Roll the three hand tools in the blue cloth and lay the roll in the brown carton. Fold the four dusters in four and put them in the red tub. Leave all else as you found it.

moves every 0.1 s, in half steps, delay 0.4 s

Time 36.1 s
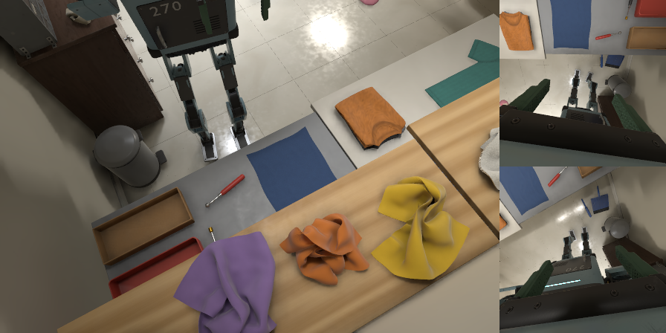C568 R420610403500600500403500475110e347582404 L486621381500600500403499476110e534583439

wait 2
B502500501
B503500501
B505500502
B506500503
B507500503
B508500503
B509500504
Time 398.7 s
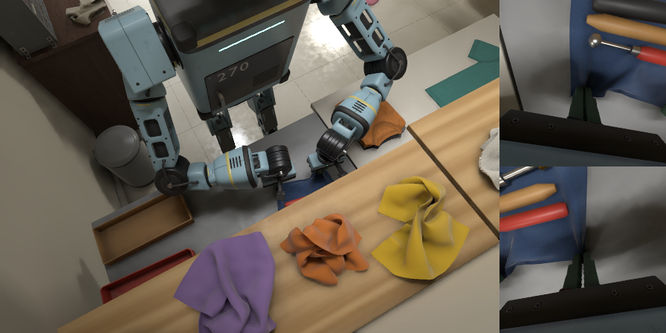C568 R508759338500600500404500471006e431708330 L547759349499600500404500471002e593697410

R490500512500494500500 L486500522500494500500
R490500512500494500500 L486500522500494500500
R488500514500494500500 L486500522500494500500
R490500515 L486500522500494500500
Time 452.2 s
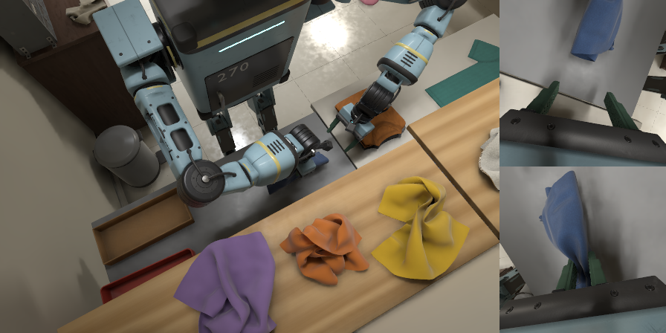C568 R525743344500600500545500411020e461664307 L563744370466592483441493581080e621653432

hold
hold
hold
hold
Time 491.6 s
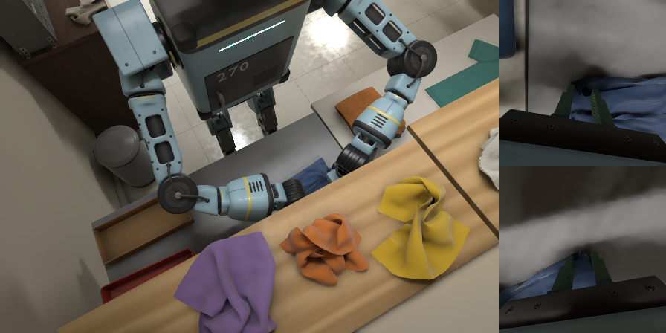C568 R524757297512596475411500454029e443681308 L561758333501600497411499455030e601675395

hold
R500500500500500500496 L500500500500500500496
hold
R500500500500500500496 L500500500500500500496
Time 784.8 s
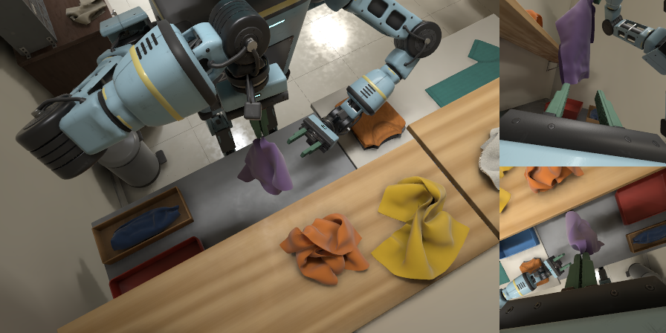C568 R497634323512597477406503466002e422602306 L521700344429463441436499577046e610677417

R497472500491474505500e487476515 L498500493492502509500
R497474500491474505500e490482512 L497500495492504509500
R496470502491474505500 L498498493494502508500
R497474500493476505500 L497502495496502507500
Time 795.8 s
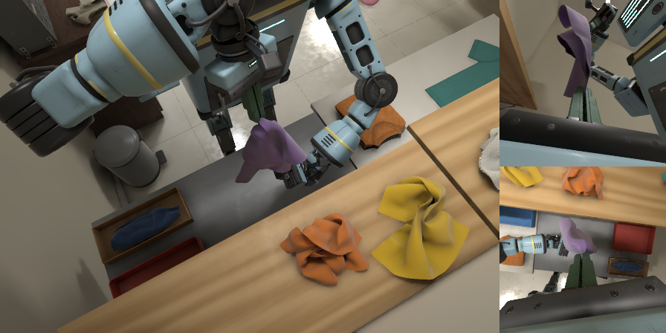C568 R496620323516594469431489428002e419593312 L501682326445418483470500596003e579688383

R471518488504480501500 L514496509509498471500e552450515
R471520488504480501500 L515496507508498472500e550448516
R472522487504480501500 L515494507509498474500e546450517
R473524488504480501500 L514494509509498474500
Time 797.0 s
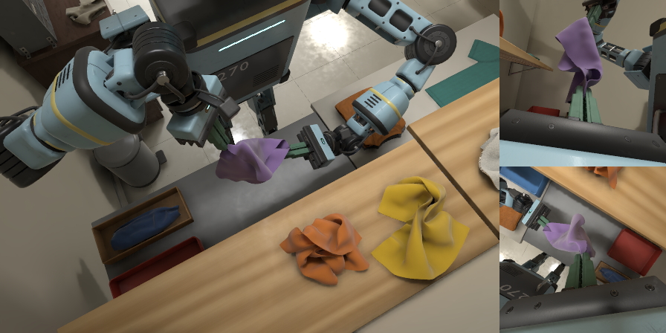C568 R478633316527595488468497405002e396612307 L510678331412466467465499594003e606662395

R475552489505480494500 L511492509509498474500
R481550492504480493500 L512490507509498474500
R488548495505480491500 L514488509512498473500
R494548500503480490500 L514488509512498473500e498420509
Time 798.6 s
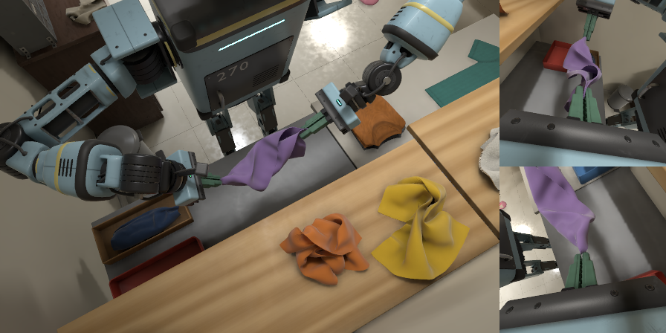C568 R470678313553582522528507404002e366641321 L520669339422550463457500590003e602597407

R531546519501490490500 L505494504511498478500e451458503
R533544520501490490500 L503494503511498478500e451462503
R536544520499490489500e523516482 L503494503512498476500e446462502
R533542520499492489500 L503498505511498478500
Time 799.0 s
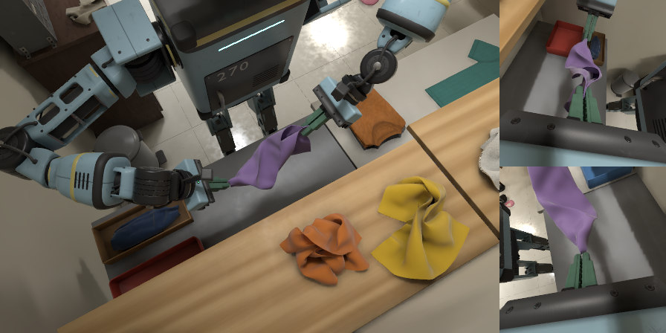C568 R474688316559577527537504407002e366645321 L522668340433566467456500590003e590583408

R521522512498494493500 L503496503506498487500e467480501
hold
hold
L500500500
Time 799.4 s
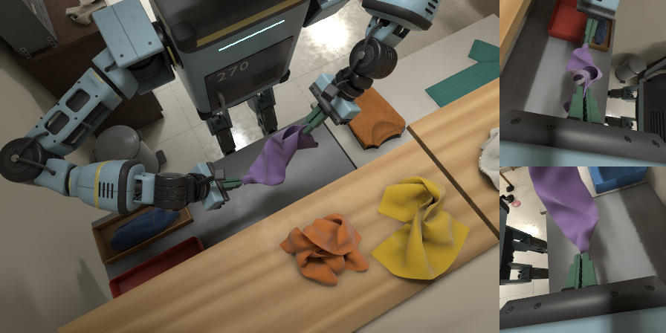C568 R480698319562572531544502410002e371649318 L522667341444578472455499589003e579574408

R500500500
hold
hold
hold
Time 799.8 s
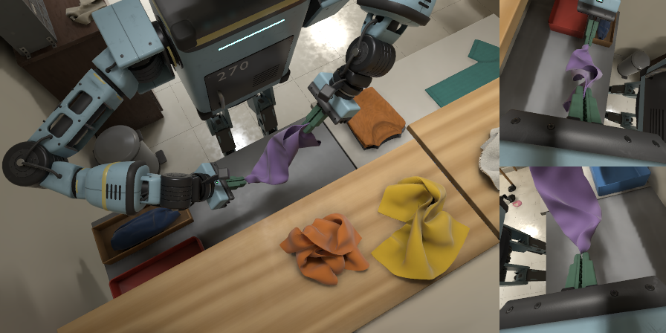C568 R483700321563571532546499411002e373651316 L523667341449582474454500589003e575572409

hold
hold
R500500500500500500534
hold
hold
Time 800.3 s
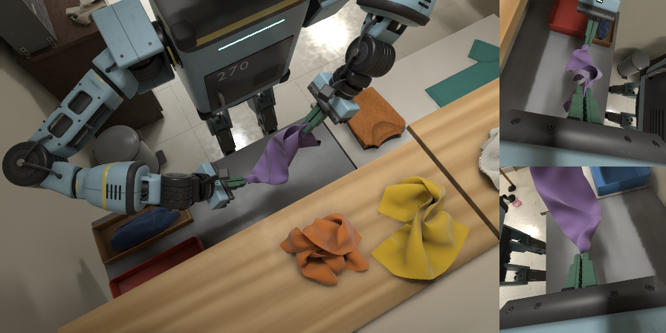C568 R483700321563571532546499411002e373651316 L523667341449582474454500589003e575572409

hold
hold
hold
hold
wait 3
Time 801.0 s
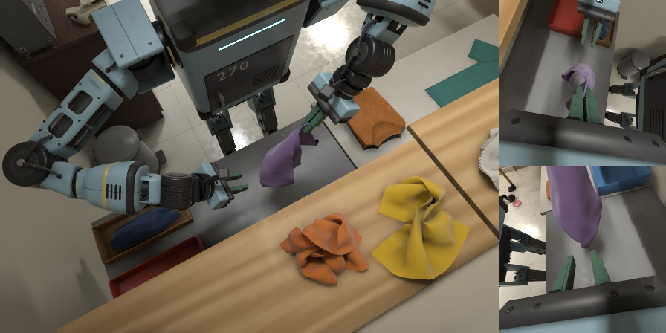C568 R483700321563571532546499411035e373651316 L523667341449582474454500589003e575572409

hold
hold
hold
hold
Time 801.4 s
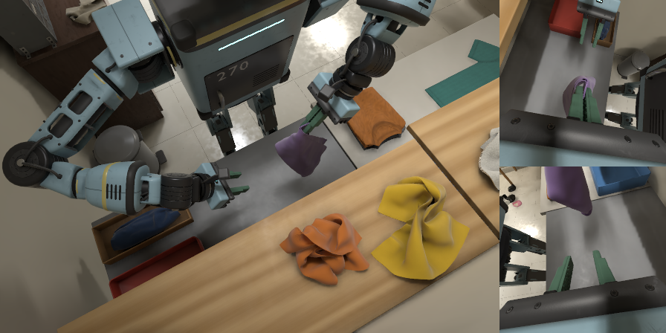C568 R483700321563571532546499411036e373651316 L523667341449582474454500589003e575572409

hold
R476494485496500507500
R453490469493500515500
R446494462490500518500
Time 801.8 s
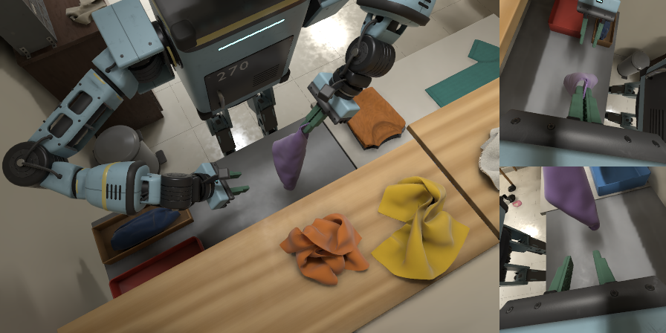C568 R483700321563571532546499411036e373651316 L523667341449582474454500589003e575572409

R446504465490500521500
R448512469490500521500
R449518468489500522500
R449526468489500522500
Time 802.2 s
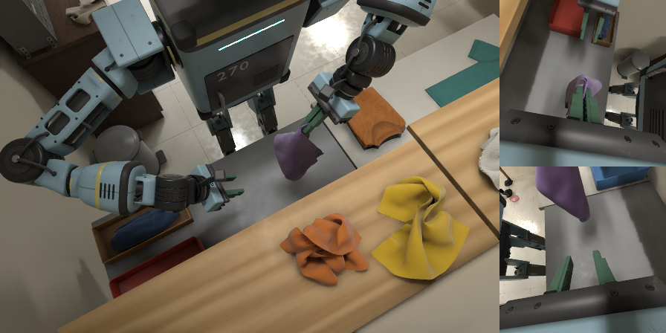C568 R478699318559575530546499411036e370649318 L523667341449582474454500589003e575572409

R449534470489500522500
R449544473489500522500
R454546474489500519500
R472530484493500512500
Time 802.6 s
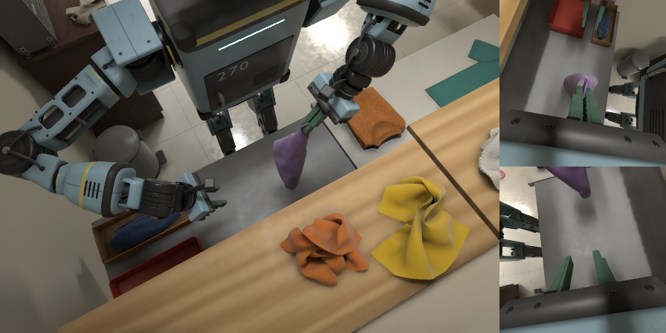C568 R466701310547585524546500411036e367647321 L523667341449582474454500589003e575572409

R491510495
hold
hold
hold
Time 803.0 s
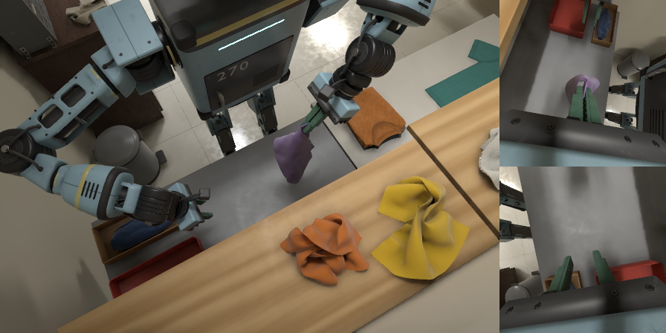C568 R456710304533593516546500411036e366647322 L523667341449582474454500589003e575572409

hold
hold
hold
hold
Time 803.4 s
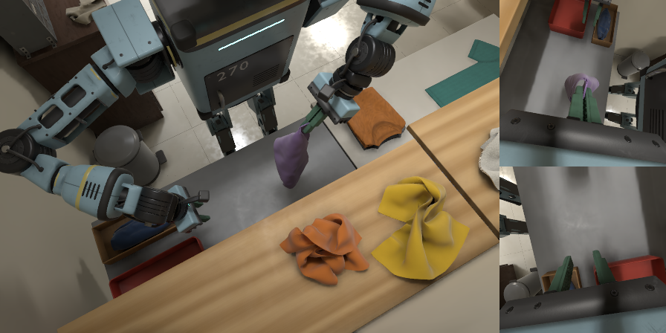C568 R454712303531594515546500411036e366647322 L523667341449582474454500589003e575572409

hold
hold
hold
hold
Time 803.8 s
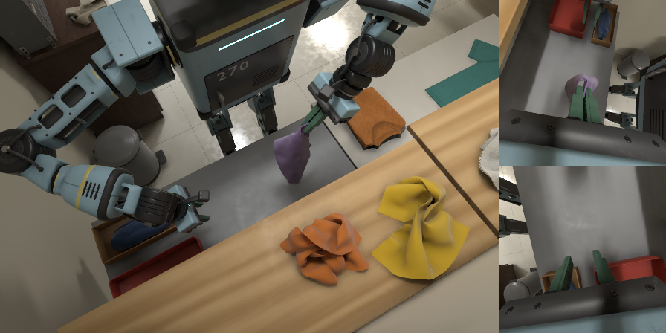C568 R454712303531594515546500411036e366647322 L523667341449582474454500589003e575572409

hold
hold
hold
hold
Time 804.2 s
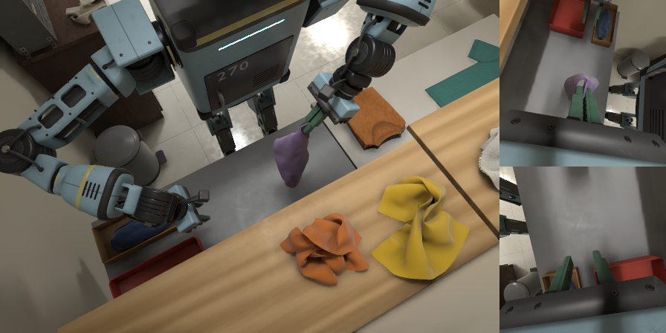C568 R454712303531594515546499411036e366647322 L523667341449582474454500589003e575572409

hold
hold
hold
hold
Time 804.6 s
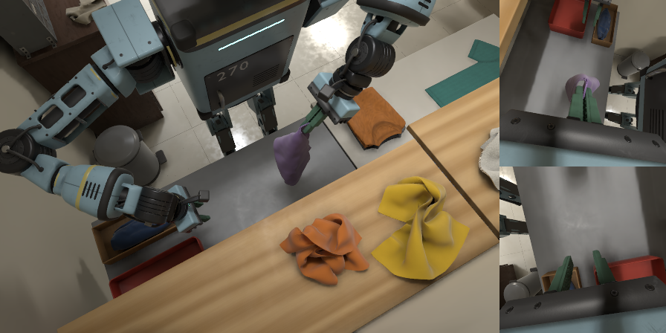C568 R454712303531594515546499411036e366647322 L523667341449582474454500589003e575572409

hold
hold
hold
hold
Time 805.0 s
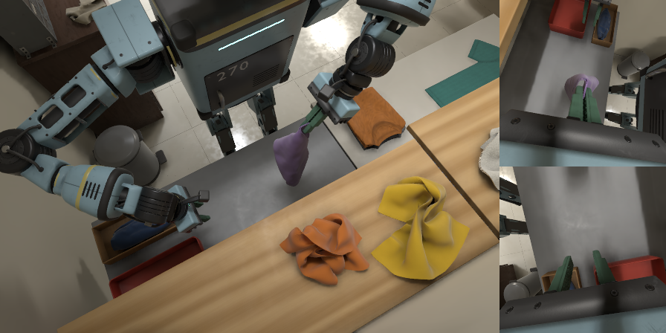C568 R454712303531594515546499411036e366647322 L523667341449582474454500589003e575572409

Le510506501
Le526516501
L500500500e536522501
Le536522501
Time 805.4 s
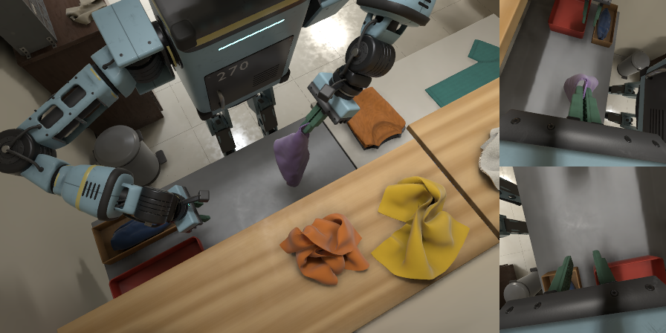C568 R454712303531594515546500411036e366647322 L523667341449582474454500589003e575572409

Le537526500
Le535528498
Le534526500
Le534528500
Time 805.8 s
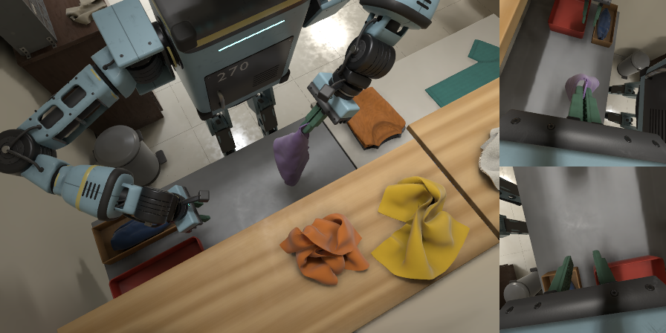C568 R454712303531594515546499411036e366647322 L523667341449582474454500589003e580575409

Le535536496
Le537538497
L498500499e538542495
Le536544494
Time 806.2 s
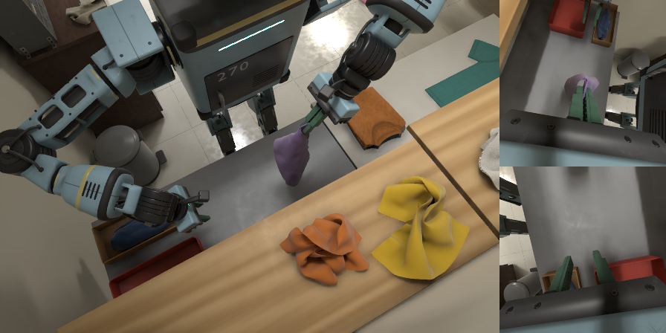C568 R454711303531594515546499411036e366647322 L523666341449582474454500589003e588580409

Le536548494
Le536550494
Re501504498 Le535556493
Le534558494
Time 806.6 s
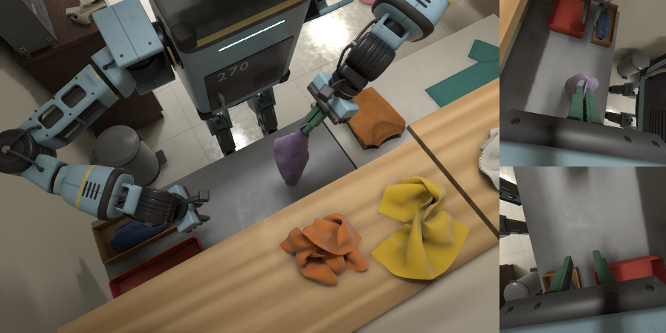C568 R454711303531594515546499411036e366647322 L522667341449582474454500589003e596588408

Le531562492
Le527568489
Le523568488
Le519562490
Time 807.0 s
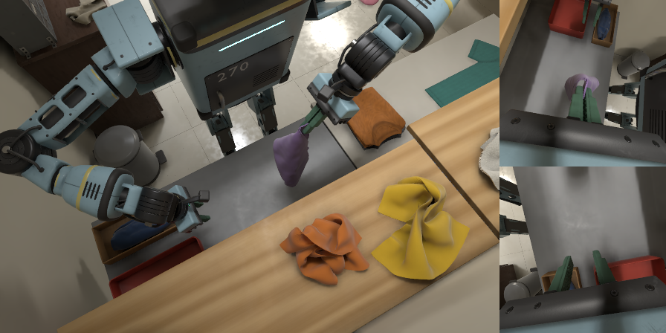C568 R454712303531594515546499411036e366648322 L523666341449582474454500589003e604600407

Re503494497
hold
hold
hold
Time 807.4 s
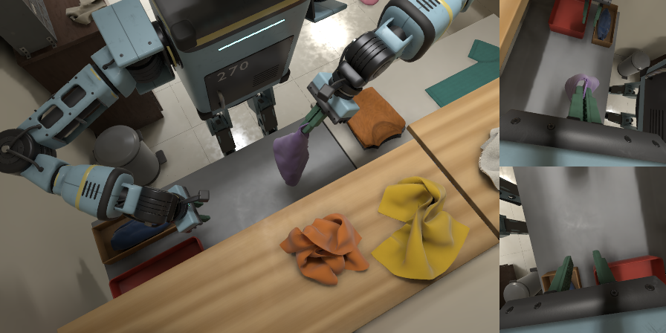C568 R454711303531594515546499411036e366647322 L523666341449582474454500589003e610614405

hold
hold
hold
hold
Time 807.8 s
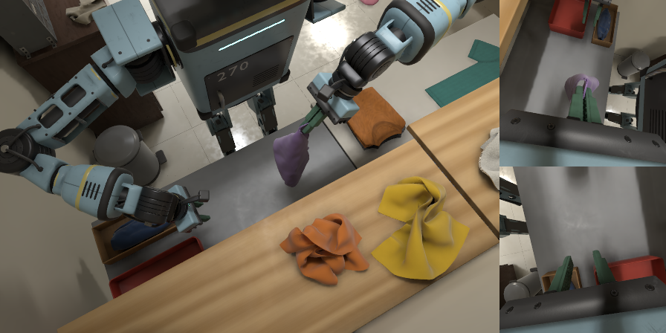C568 R454712303531594515546500411036e366646322 L523667341449582474454500589003e611618404

R480508486499500504500 L500500500493514496500
R462514473498500506500 L500500500486526491500
R456516468496500507500 L500500500485530487500
R458516470496500507500 L500500500485530487500
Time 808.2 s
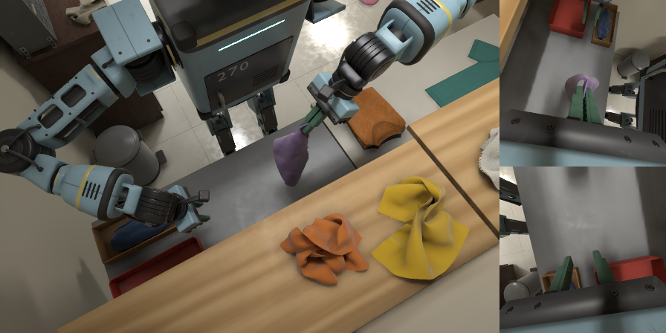C568 R454712303531594515546500411036e366646322 L523667341449582474454499589003e611618404

R459516471496500507500 L500500500485530487500
R459516474496500507500 L500500500483530489500
R461516472496500507500 L500500500483530489500
R462516473496500507500 L500500500485530487500
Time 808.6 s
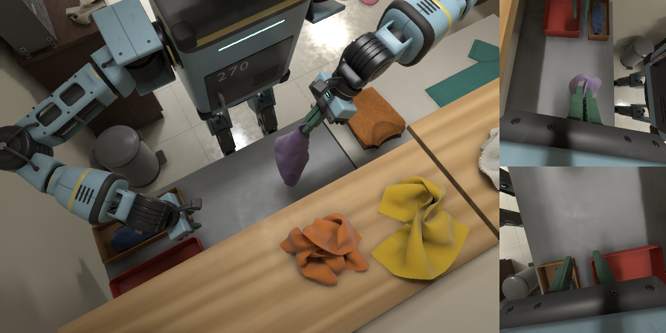C568 R447714298526595513546500411036e364646324 L523667341450583476472511595003e611619403

R462514476495500506500 L498500499485530487500
R464514478495500506500 L498500499486530488500
R466516479496500507500 L500500500486530488500
R467516480496500507500 L502500501485530490500
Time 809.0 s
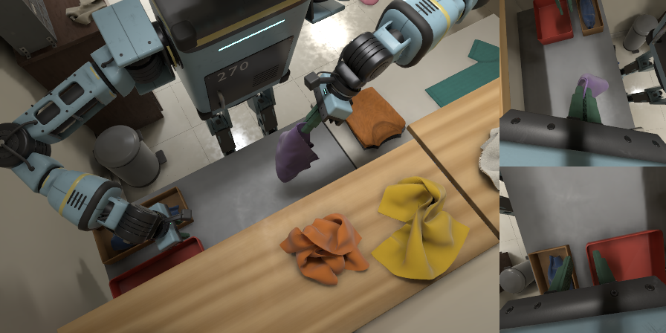C568 R439718292522597512546500411036e363646326 L523667341452584476493523597003e610620401

R467514480496500507500 L500500500485530490500
R467514480498502506500 L500500500486532488500
R466514482498500506500 L500500500486532488500
R466514482498500506500 L499500502488532490500
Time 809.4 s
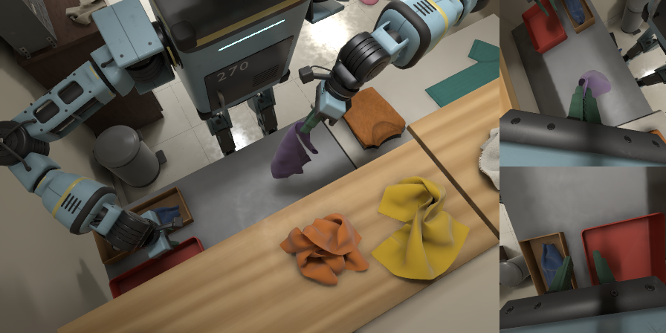C568 R431721287517598508546500411036e362646327 L522667341455586478517533593003e609620399

R467514483496500505500 L499498502488530490500
R469514481495500506500 L498498499488530490500
R470512483496500507500 L500500500488532490500
R473514485498500506500 L500502500488532490500
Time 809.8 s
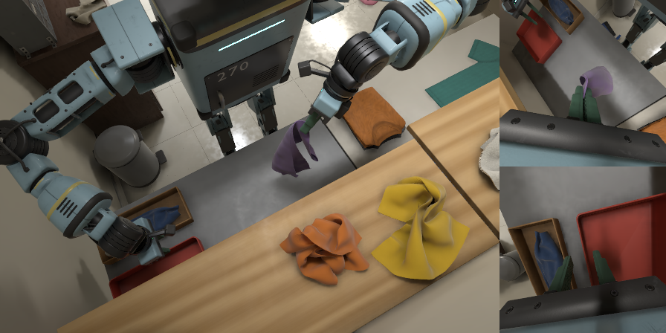C568 R423725282512599506546500411036e361646328 L522667341457588479544541580003e609621398

R478514489498500506500 L501500498486530488500
R481512489498500506500 L501500498486530488500
R484512491496500505500 L500500500486532491500
R487514494497500503500 L500500500486532491500
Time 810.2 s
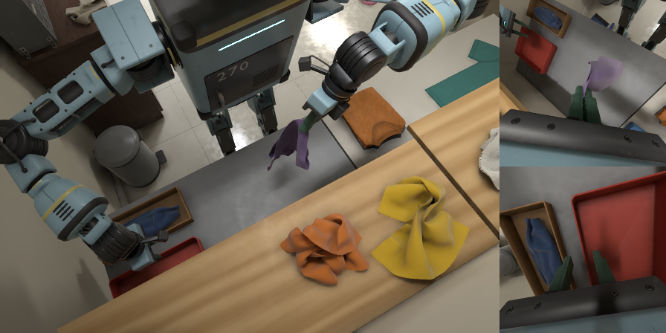C568 R416728279508600504546500411036e360646328 L522666341459589481565543562003e608622396

R491512495 L500500500485532493500
R493512496499500502500 L500500500485532496500
R493514496 L500500500485532496500
R493512496499500502500 L500500500484532494500
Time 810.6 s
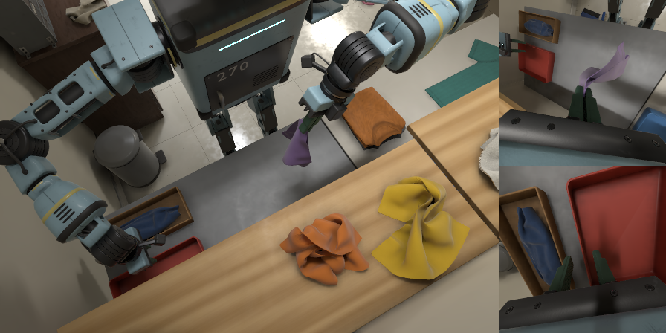C568 R412730277504600502546500411036e361647328 L522667341462590481579543543003e607622395

R495512496 L500500500484530494500
R495512496500500503500 L500500500485532496500e505506504
R496512499 L500500500485532496500
R496510499499500502500 L500500500485532496500
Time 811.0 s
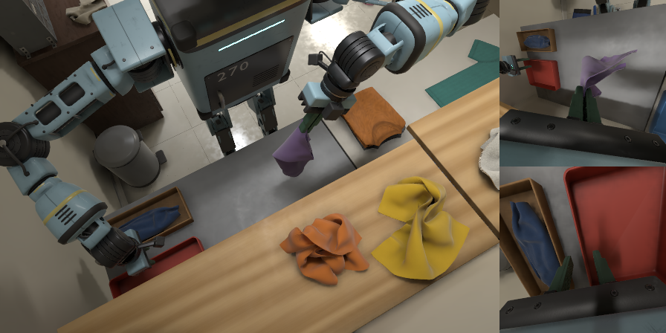C568 R410733276503600501546500411036e361648328 L522667341461590480590542514003e608624395

R497510497 L500500500485532496500
R498510499499500502500 L500500500485532496500
R498510499 L500500500484530494500
R498510499 L500500500483530496500
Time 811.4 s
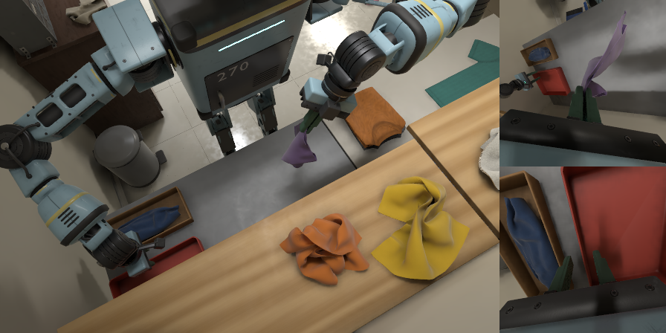C568 R409736275501600501546500411036e362648327 L522667341460589479591538487003e608626395

R500510500 L500500500483532496500
R500508500 L500500500484532494500
R500508500 L500500500484530494500
R500508500 L500500500483530496500e503502505
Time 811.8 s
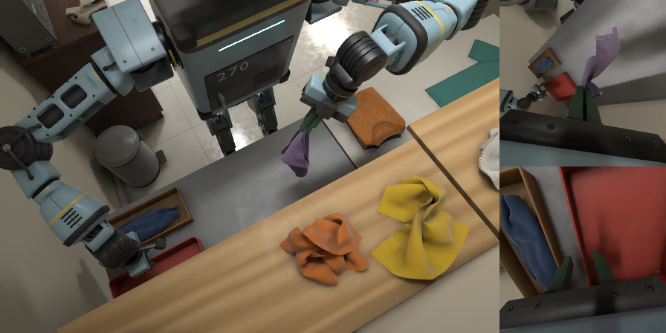C568 R409738275501600500546500411036e362649327 L522667341458588478586532461003e609628396

R502508501 L500500500481530495500
R502508501 L500498500481530495500
R500508500 L500498500484530494500
R500508500 L500500500484530494500
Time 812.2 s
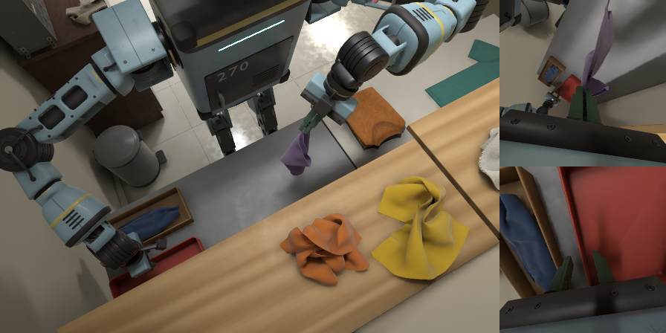C568 R409740275501600500546500411036e362650326 L522667341456587477575522438003e610631396

R500506500 L500502500484532494500
R499506502 L499500502485530496500
L500500500490516497500
L500500500496504499500
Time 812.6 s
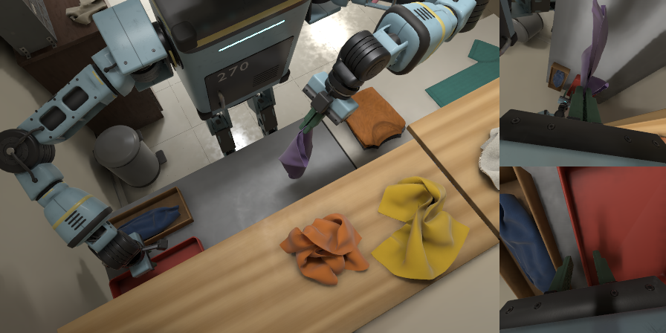C568 R409742275501600500546500411036e363650326 L522666341454586476559509420003e610632397

hold
hold
hold
hold
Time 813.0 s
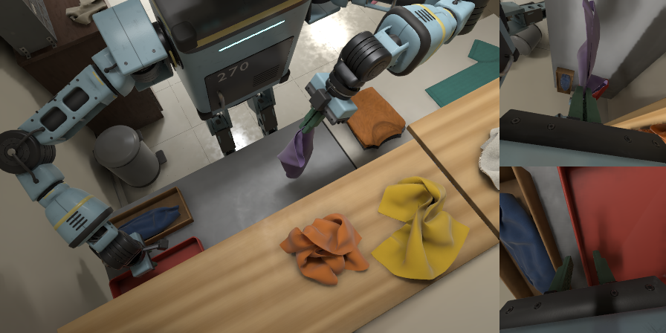C568 R409743275501600500546500411036e363651326 L522666341453585476545500411003e611634397

hold
hold
hold
hold
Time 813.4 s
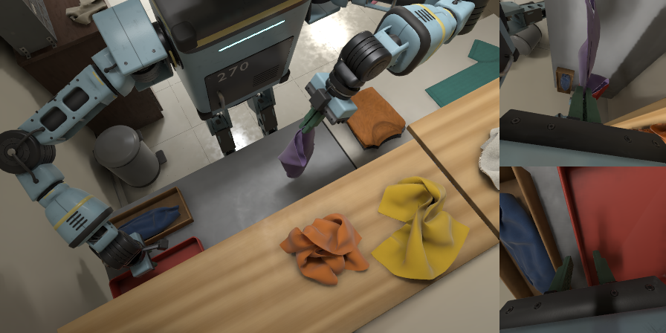C568 R409743275501600500546500411036e363651326 L522666341453585476545500411003e611634398

hold
hold
hold
hold
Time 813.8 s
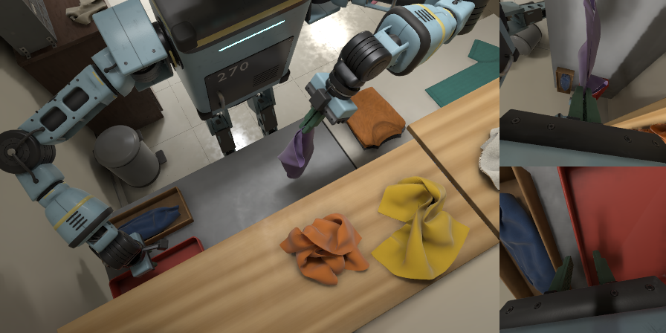C568 R409743275501600500546500411036e363651326 L522666341453585476545500411003e611634398

hold
hold
hold
hold
